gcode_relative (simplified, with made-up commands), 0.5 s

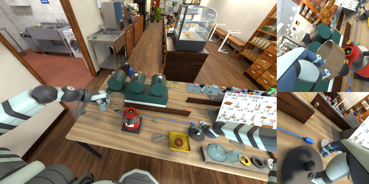R 502 -386 860, 0 0 -100, 85 -53 0, 50, tips 12 8 105, 20 71 105, 5 70 106, -8 34 56. L 443 260 1121, 16 -15 -98, -72 66 -22, 0, tips 13 -33 104, 19 -44 105, 6 -44 106, -8 -36 48. Base. Head 10 45. Camera 134 15 1563, 70 12 -71, 17 -98 0

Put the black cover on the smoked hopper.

T1 G91 G1 X0.2 Y-0.4 Z-0.3 A0.0 B0.0 C0.0 S50.4
T2 G91 G1 X4.6 Y-79.3 Z-4.8 A0.4 B-0.3 C1.7 S0.0
T2 M100 (ring) 0.0 -1.3 -1.2
